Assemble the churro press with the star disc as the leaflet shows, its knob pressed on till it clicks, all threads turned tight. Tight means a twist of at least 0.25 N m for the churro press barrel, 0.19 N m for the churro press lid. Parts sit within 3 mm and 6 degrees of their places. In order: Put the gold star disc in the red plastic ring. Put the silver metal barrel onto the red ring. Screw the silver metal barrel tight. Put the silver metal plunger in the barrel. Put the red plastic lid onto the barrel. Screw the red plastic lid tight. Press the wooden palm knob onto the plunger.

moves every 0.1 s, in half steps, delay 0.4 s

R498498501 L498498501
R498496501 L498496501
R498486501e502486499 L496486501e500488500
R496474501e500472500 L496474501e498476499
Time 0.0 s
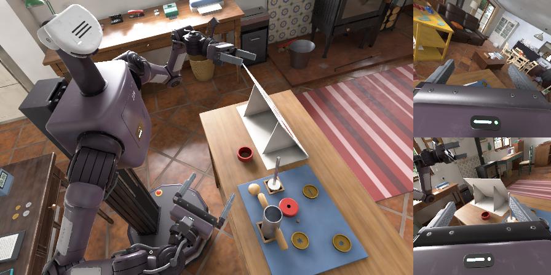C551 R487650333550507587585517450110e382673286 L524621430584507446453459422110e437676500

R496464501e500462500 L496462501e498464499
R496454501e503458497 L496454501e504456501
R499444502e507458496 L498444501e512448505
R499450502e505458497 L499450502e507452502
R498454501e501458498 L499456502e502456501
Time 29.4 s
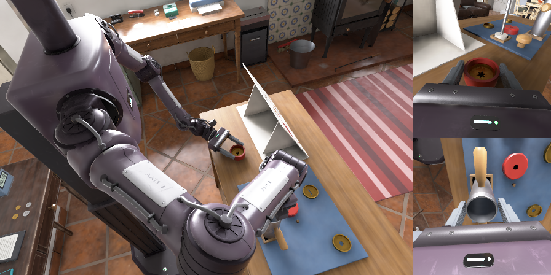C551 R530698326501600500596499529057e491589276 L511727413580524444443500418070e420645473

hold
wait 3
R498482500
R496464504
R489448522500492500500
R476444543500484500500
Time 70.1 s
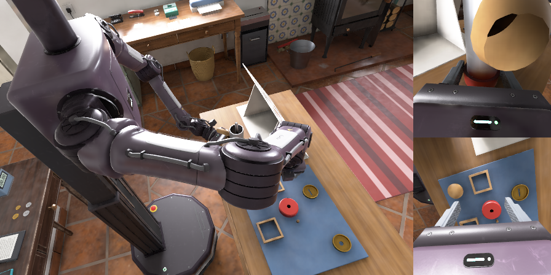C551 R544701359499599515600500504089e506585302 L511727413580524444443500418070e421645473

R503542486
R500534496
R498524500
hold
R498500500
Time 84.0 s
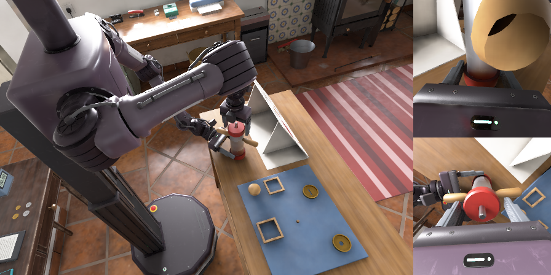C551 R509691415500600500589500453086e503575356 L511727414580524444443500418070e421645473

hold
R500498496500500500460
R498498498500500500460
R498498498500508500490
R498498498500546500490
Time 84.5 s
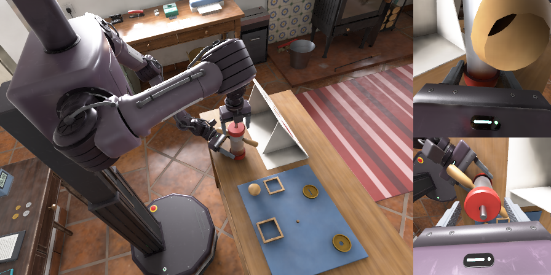C551 R509691415500600500597500523082e503575356 L511727414580524444443500418070e421645473

R498498498500588500490
R498498498502604500500
R498498498502608500500
R498498498500608500500
R498498498500608500500
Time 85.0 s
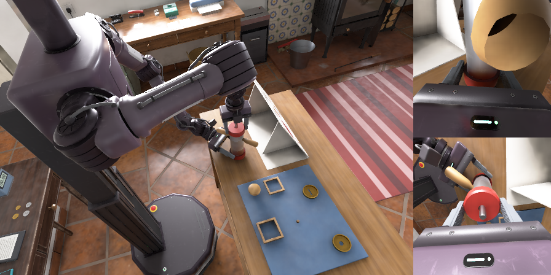C551 R509691415500600500600500508069e503576355 L511727414580524444443500418070e421645473

R498498498500608498500
R498498498500608498500e500526490
R498498498500608500500
R500498498500608500500
R498498498500606500500
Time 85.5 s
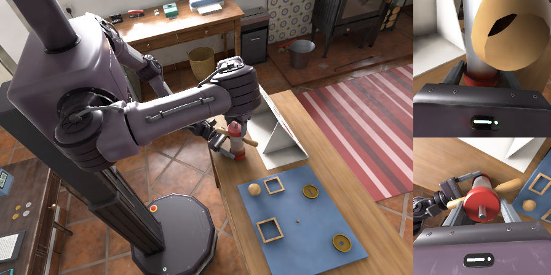C551 R509691415500600500559500419069e506586350 L511727414580524444443500418070e421645473

R498498498500608500500
R498498498500608500500e498514500
R498498498500608500500e498506502
R498498498500608500500e500498506
R498498498500608500500e500498504
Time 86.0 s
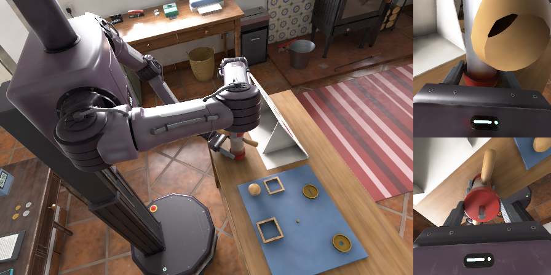C551 R509691415500600500461500408069e506595347 L511727414580524444443500418070e421645473

R498498498500608500500e500500506
R498498498500608500500e498506504
R498498498500608500500e498504504
R498498496500608500500e500496504
R498498498500608500500e500500504
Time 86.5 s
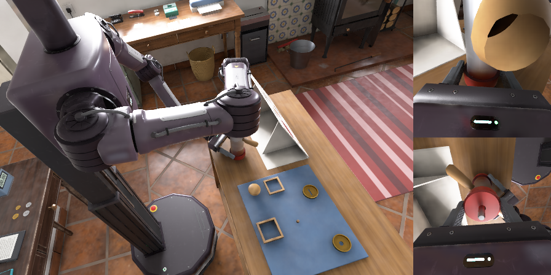C551 R509691415500600500401500487069e506597346 L511727414580524444443500418070e421645473

R498498498500602500518
R498498498500574500500
R498498496500544500500
R498498498500520500500
R498498498500506500500
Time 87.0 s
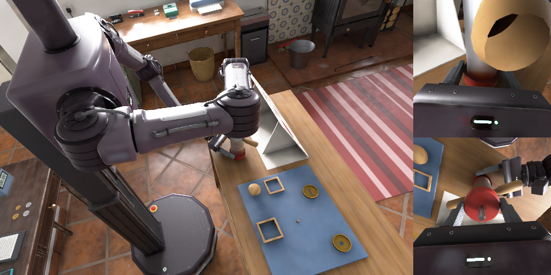C551 R509691415500600500439500579069e506597346 L511727414580524444443500418070e421645473

hold
hold
hold
hold
R498500498500452500500
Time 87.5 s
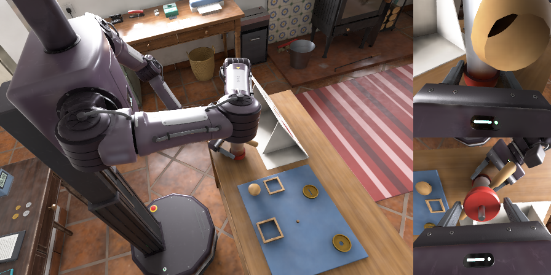C551 R509691415500600500474500597087e505600345 L511727414580524444443500418070e421645473

R498498498500406500500e502474510
R500498498500392500500
R500498496500390500500e501466512
R498500496500388500500
R498498498500388500500
R498498498500390500500e499468518
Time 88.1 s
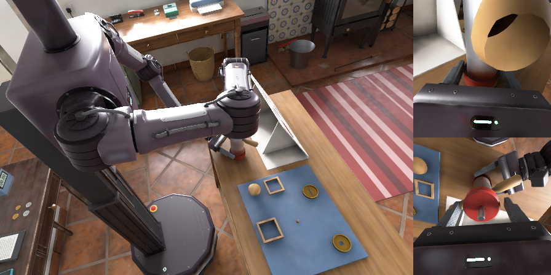C551 R509691415500600500434500575087e506598346 L511727414580524444443500418070e421645473

R500498498500390500500
R500498498500390500500
R500498498500390500500e495468518
R498498496500388500500
R498498498500388500500e491464520
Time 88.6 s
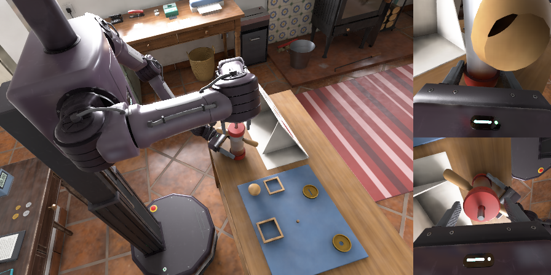C551 R509692415500600500402500479087e506589349 L511727414580524444443500418070e421645473

R498500498500390500500
R498498498500390500500e493480512
R498498496500390502500e498494504
R500500496500390500500e500500500
R500500498502390500500e500498500
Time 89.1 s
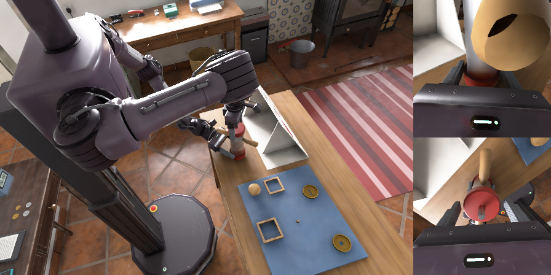C551 R509691415500600500472500404087e504579354 L511727414580524444443500418070e421645473

R500498498500390500500e500498500
R500498498500390500500e500506502
R498498498500390500500e500508502
R498498498500388500500e500508502
R498500498500396502460
